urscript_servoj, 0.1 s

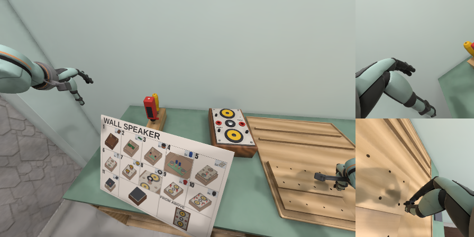R joints 22 92 -23 121 70 -97 100, 442 -480 63, -17 -29 -94, 86 -50 0, 1, tips 13 30 105, 13 50 106, 6 37 56. L joints 75 110 -47 120 85 -66 77, 539 396 318, 34 6 -94, -92 -18 -35, 81, tips 13 8 104, 18 -86 105, 3 -87 105. Torso joints 165. Base. Head 9 29. Camera 204 14 525, 73 13 -67, 15 -99 -3
servoj([0.3763, 1.6007, -0.4097, 2.1147, 1.2255, -1.6933, 1.7468]) # right
rq_move(253) # right
set_thumb([0.013, 0.030, 0.105]) # right
set_index([0.013, 0.050, 0.106]) # right
set_middle([0.006, 0.037, 0.056]) # right
servoj([1.3130, 1.9185, -0.8159, 2.0899, 1.4840, -1.1495, 1.3397]) # left
rq_move(0) # left
set_thumb([0.013, 0.008, 0.104]) # left
set_index([0.018, -0.086, 0.105]) # left
set_middle([0.003, -0.087, 0.105]) # left
set_torso([0.165])
set_base([0.000, 0.000, 0.0000])
set_head([0.1518, 0.4997])

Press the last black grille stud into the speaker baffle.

servoj([0.3800, 1.6008, -0.4094, 2.1146, 1.2306, -1.6971, 1.7467]) # right
rq_move(255) # right
set_thumb([0.014, 0.037, 0.103]) # right
set_index([0.014, 0.043, 0.104]) # right
set_index([0.018, -0.087, 0.105]) # left
set_middle([0.003, -0.086, 0.105]) # left
